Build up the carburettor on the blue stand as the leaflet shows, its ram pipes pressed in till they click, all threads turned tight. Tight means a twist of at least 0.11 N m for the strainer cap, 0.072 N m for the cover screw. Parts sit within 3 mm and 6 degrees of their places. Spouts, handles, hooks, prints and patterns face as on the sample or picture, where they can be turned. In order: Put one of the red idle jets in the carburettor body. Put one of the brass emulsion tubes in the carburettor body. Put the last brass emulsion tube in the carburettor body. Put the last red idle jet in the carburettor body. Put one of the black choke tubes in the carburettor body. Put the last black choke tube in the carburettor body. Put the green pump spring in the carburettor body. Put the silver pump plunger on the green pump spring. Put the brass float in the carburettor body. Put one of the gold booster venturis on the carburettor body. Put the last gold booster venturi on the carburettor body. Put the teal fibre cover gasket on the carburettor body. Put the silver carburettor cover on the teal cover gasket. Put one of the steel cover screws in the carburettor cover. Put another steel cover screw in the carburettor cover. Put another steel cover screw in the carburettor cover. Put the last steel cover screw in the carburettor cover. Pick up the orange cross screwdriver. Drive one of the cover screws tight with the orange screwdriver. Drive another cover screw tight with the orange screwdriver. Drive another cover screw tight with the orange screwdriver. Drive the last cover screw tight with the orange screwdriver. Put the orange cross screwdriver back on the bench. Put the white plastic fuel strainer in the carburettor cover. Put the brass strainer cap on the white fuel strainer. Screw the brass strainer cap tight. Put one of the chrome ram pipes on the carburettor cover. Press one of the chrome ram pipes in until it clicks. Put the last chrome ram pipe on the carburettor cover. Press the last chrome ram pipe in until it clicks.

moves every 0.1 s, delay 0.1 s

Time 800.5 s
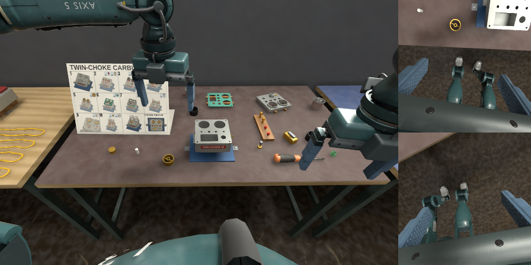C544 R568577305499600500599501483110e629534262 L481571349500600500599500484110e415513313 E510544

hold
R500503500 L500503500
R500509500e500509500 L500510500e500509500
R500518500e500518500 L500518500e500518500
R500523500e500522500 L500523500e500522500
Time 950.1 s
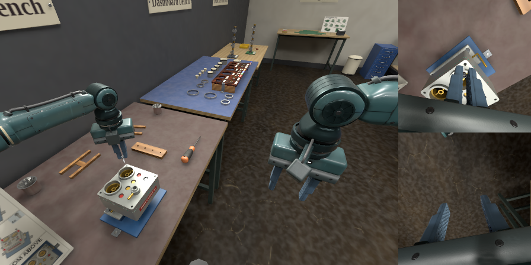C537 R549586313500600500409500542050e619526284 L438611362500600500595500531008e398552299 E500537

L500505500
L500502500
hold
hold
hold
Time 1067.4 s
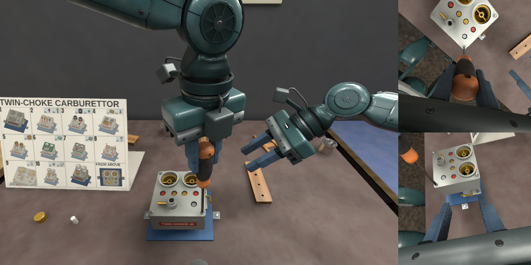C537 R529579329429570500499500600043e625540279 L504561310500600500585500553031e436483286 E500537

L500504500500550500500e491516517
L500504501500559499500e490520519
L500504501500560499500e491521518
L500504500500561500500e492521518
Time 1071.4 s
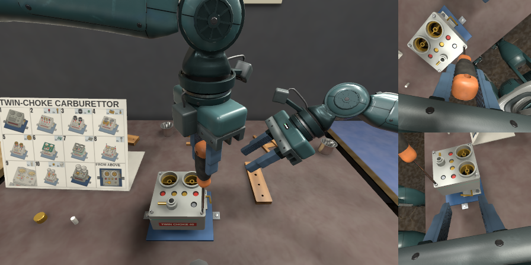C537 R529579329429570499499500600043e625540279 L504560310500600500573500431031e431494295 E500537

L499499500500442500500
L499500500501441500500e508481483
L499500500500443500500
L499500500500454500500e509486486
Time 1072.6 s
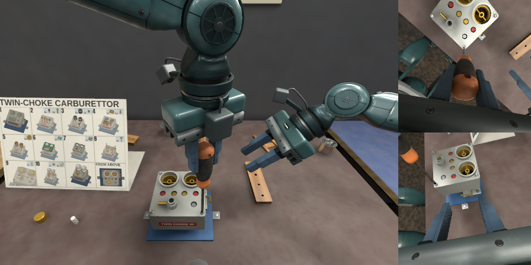C537 R529579329429570500499500600043e625540279 L504561310500600500591500541031e436484287 E500537

L500504501500560500500e490520520
L500504501500560499500e490520519
L500504501500559499500e492520517
L500504501500560500500e493521517
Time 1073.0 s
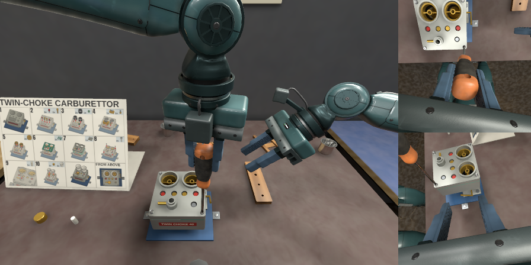C537 R529579329429570500499500600043e625540279 L504561310500600500589500454031e432492294 E500537

L500504501500560500500e494521516
L500504500501561499500e495520514
L500504500501560499500e495520513
L500504501501560499500e496520512
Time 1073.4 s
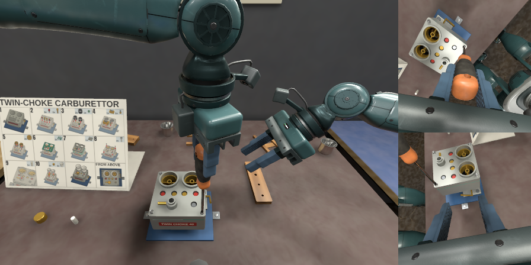C537 R529579329429570500499500600043e625540279 L504562309500600500520500402031e430500300 E500537

L500504501500560499500e496520511
L500504501500560499500e497519511
L500504501501560499500e497519510
L500504501501561499500e497519509
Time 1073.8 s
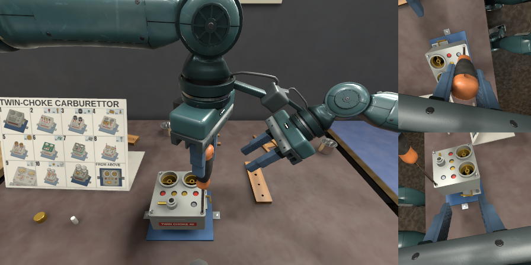C537 R529579329429570500499500600043e625540279 L504562309500600500435499424031e429508304 E500537

L500504502500559499500e498520509
L500504502500559499500e498518508
L500504502500560498500e498517507
L500504501501561498500e497517506
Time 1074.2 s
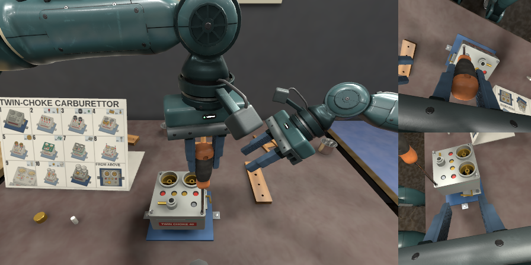C537 R529579329429570500499500600043e625540279 L503562309499600499400499503031e429514307 E500537

L500504501501560499500e499517506
L500504502500557499500e500517506
L500504502500548499500e500515505
L500503502500534499500e500510503
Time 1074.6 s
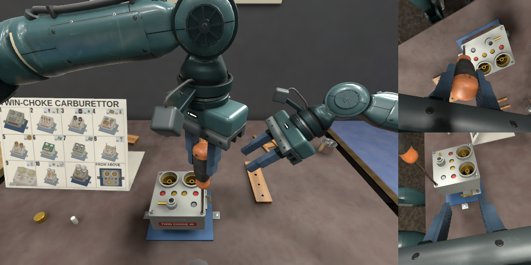C537 R529579329429570500499500600043e625540279 L503562309500600500434500575031e429520310 E500537

L501499501500519499500
L501496501500503499500
L501495500500477499500
L500497500500453499500
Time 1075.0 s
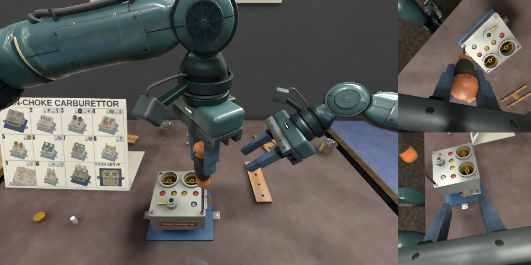C537 R529579329429570499499500600043e625539279 L503560309501600500434501575031e429520309 E500537

L500500500500443500500e497485494
L500500500500441500500
L500499499500442500500e499483493
L500500499500442501500
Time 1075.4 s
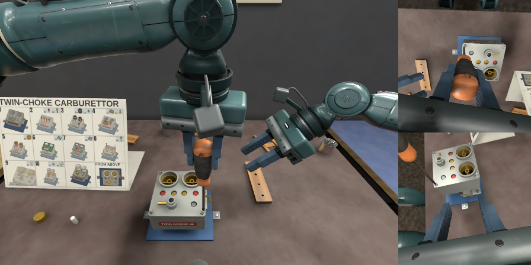C537 R529579329429570499499500600043e625539279 L503560309501600500400501497031e428513307 E500537

L501500500500441500500e501484493
L502500500500442500500
L501499500499441500500e501483491
L500500500499442500500
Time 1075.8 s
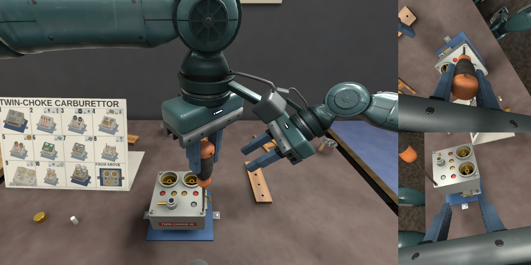C537 R529579329429570499499500600043e625539279 L504560309500600500440500420031e429506303 E500537

L500500501500442500500e501483490
L500500501500440500500
L501499500500441500500e503482489
L501500500500442500500
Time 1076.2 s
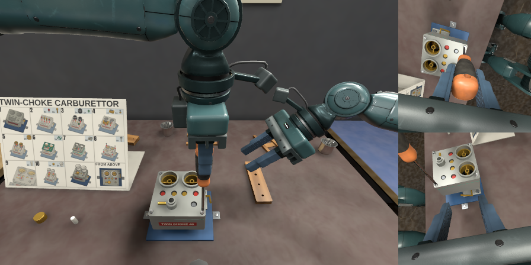C537 R529579329429570499499500600043e625539279 L504560309501600500525500403031e430499299 E500537

L500500501500441501500e505481487
L499500501500441500500
L500499501500442500500e506481484
L499500500500441500500
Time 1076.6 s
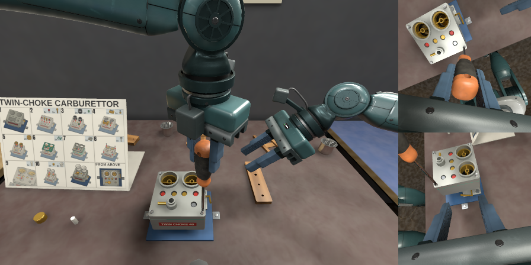C537 R529579329429570499499500600043e625540279 L504560310500600500591500459031e432491293 E500537

L499500500500441500500e509481483
L499500500500443500500
L499500500500454500500
L500501500500467500500
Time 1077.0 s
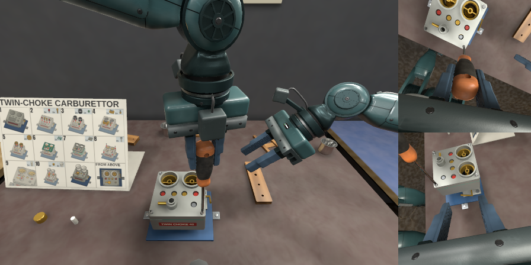C537 R529579329429570499499500600043e625540279 L503561310500600500592500539031e435484286 E500537

L500503500500482500500e502500500
L500506500
L500506500
hold
